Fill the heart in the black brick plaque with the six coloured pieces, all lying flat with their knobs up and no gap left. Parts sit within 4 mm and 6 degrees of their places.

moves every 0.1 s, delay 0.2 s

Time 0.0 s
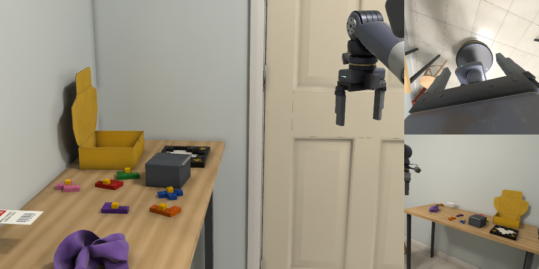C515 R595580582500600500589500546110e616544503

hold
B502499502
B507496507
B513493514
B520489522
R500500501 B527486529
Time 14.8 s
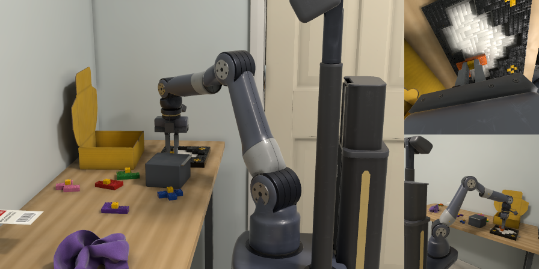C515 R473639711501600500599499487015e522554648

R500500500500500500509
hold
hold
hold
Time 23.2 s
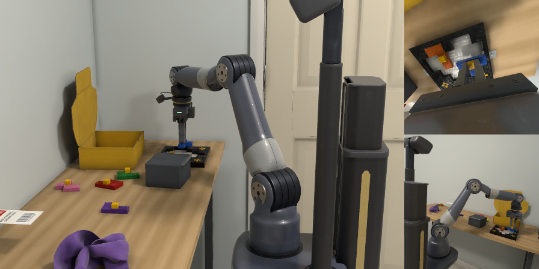C515 R481632728500600500513500599015e523558656

hold
hold
hold
R501499499
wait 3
R500500499
R499502499
R499503499
R499503500
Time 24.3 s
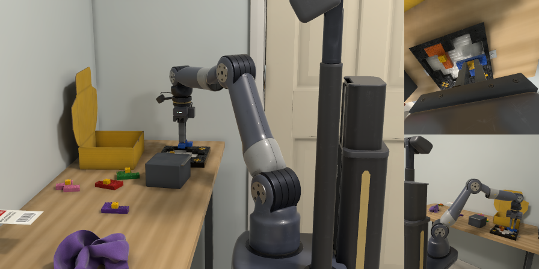C515 R481632728500600500513500599015e523558656

R499503500500501500500
R500504499
R501504499
R501504499
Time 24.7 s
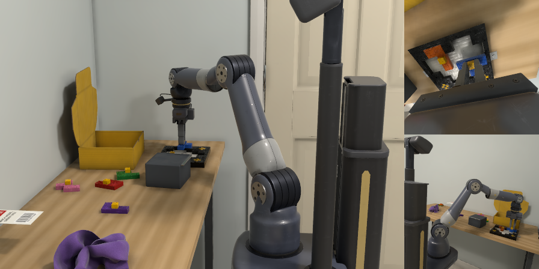C515 R481634728500600500514500599015e523559657

R500505500
R500505500
R500505500
R501504500
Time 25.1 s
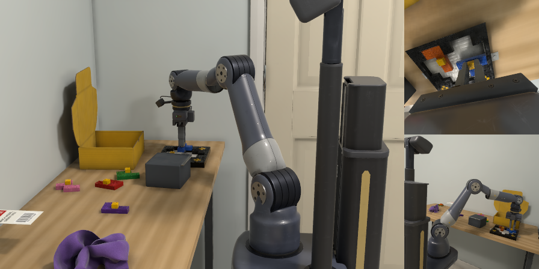C515 R481636728500600500514500599015e523559657

R501504500
R501504500
R501504500
hold
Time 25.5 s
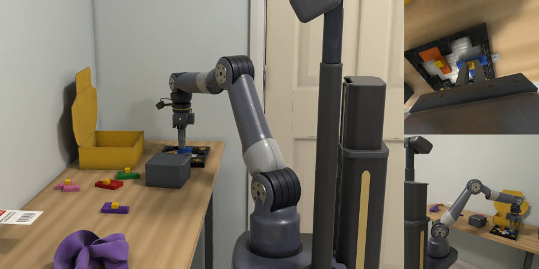C515 R481638728500600500514500599015e523559658

hold
hold
R500499500500500500510
R500499500500500500509
hold
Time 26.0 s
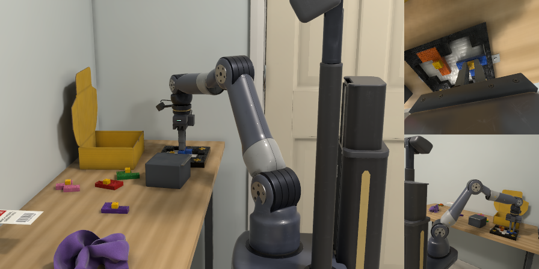C515 R481639728500600500514500599015e522559658

R501500499
hold
hold
hold
R500496500500500500516
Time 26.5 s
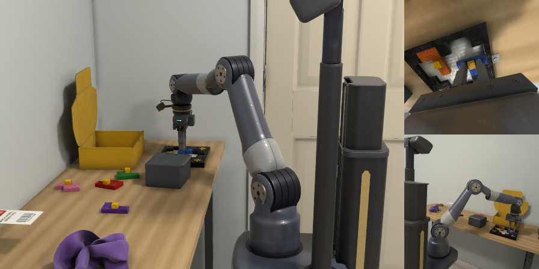C515 R481639728500600500514500599024e523559658

R500491499
R500479498
R499467496500501500500
R497457489500504500500
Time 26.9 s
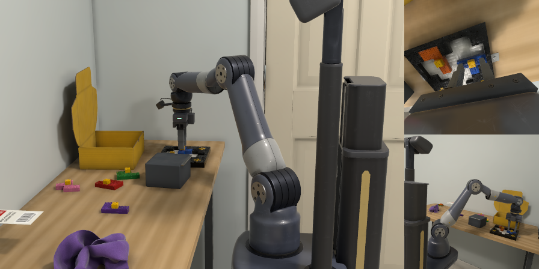C515 R481634728500600500514500599040e523559657

R494453478500507500500
R489459464500511500500
R485470454500515500500
R484483449500517500500
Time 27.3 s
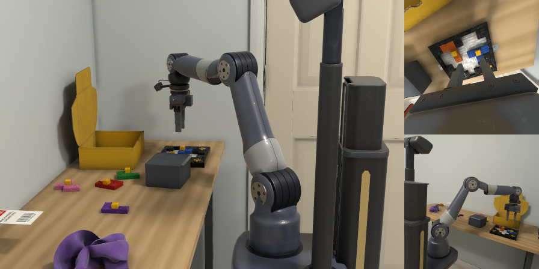C515 R478616719500600500524500597040e525554649

R483492447499518500500
R483498446499518500500
R483499446499518500500
R483500446500518500500
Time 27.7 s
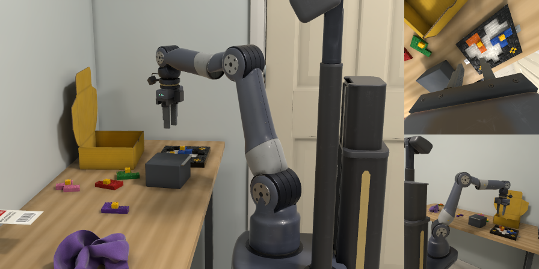C515 R470612696500600500549500587040e528548635

R483500447500518501500
R483499447499518501500
R483499447499518500500
R483500447499519500500
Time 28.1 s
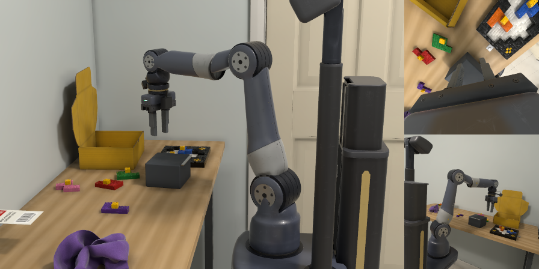C515 R463612673500600500570500571040e532546625

R483500447499519500500
R483499447499518501500
R483500447499518501500
R483502447500518500500
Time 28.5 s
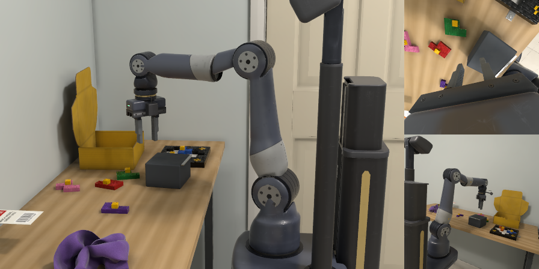C515 R455611650500600500587500549040e533545620

R483505447500518500500
R483513447499518500500
R482522446499518500500
R482531447499518501500
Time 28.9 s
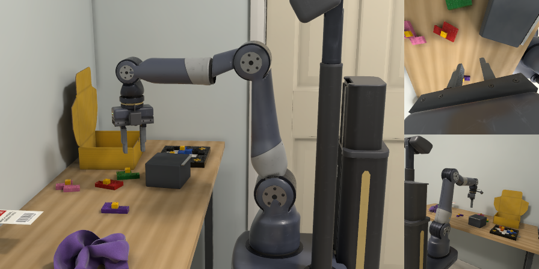C515 R448614627500600501597499524040e530545616

R483536449499518501500
R486534455499516500500
R488528464499513500500
R492518478499508501500
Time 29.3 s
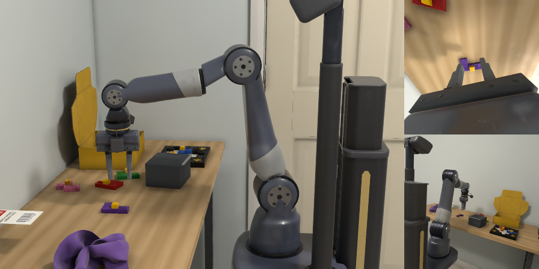C515 R440628605500600501600500498040e521548611

R496509489500504501500
hold
hold
R501499501499500500500
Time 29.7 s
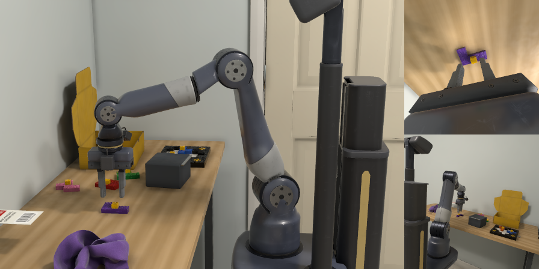C515 R438634598500600501600500490040e518549609

hold
hold
R500500501
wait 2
R500500502
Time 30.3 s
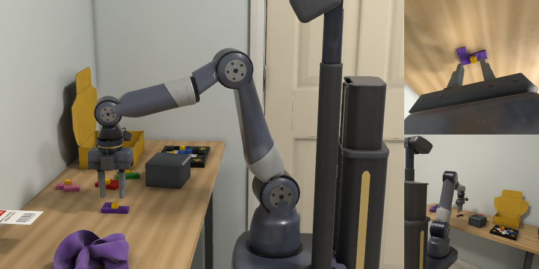C515 R438634598500600500600500490040e518549609

hold
hold
hold
R503503500
R504508499500500500490
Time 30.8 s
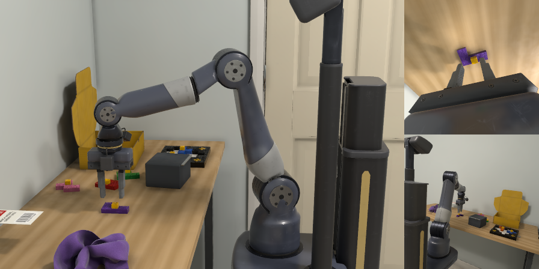C515 R438634599500600500600500490040e517549609

R504512499
R503514500500500500488
R502511500
R501506500
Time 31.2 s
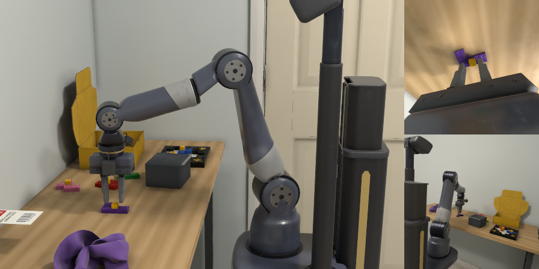C515 R439639598500600500600500490027e517549609

R501503500
hold
hold
R500499501500500500473
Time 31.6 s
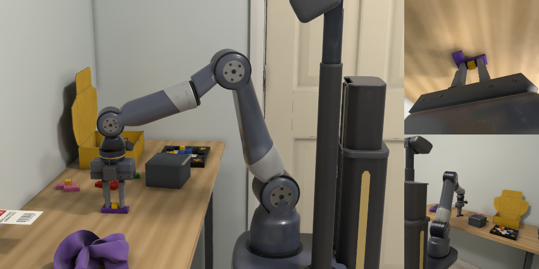C515 R439641598500600500600500490027e516549609

hold
hold
hold
hold
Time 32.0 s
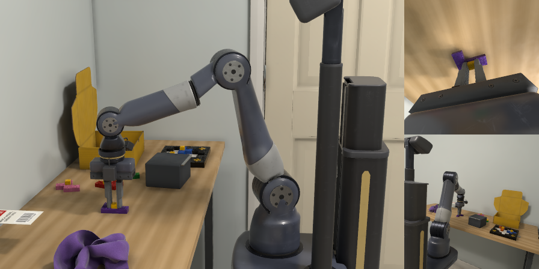C515 R439641598500600500600500490015e516550609

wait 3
R502499500
hold
R501499500
hold
hold
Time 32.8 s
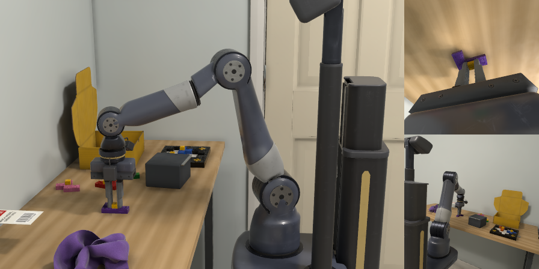C515 R440640598500600500600500490015e517549609

R500497500
R501493501
R501482501500499500500
R501471502500498500500
R503460508500494500500
R506453516500489500500
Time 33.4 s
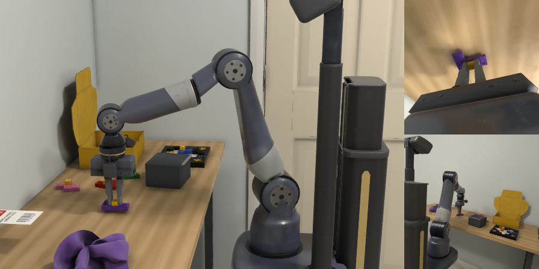C515 R440635598500600500600500491015e519549609

R510452527500481500500
R513458536500474500500
R514470542500469500500
R515481545501467500500
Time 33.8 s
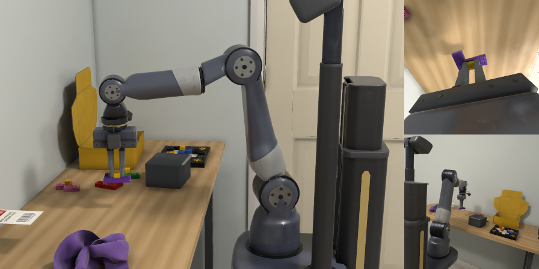C515 R443616607500600500599500513015e527546613

R515491546501466500500
R516497546501466500500
R516500546501465500500
R515500546501465500500
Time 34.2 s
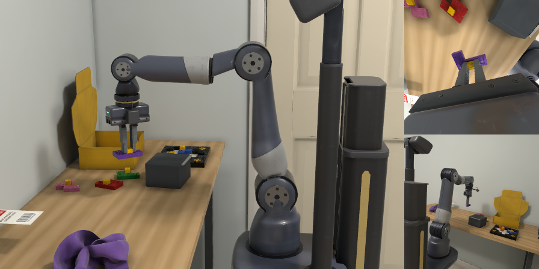C515 R449609626500600500581501558015e533545616

R515500546501465499500
R515500545501466499500
R515500545500466500500
R515500546500465500500
